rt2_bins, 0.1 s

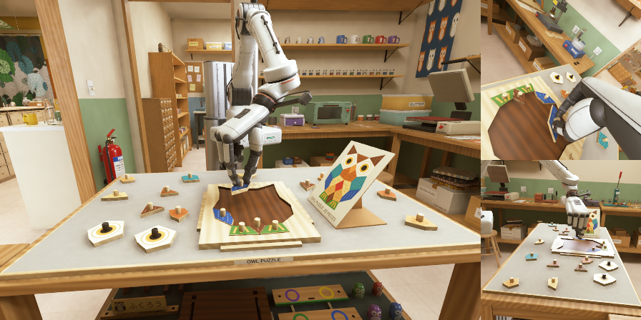R 622 -306 912, -1 -2 -100, -2 -100 2, 1, tips 22 49 177, 23 78 178, 9 63 92, -15 60 81, -31 59 74. Base. Camera 1107 -564 1119, -85 45 -27, 48 88 -1

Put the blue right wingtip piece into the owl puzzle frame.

0 144 137 128 128 128 134 255 128 128 128 128 128 128 128 128 128 128 128 128 128 128 128 128 128 128
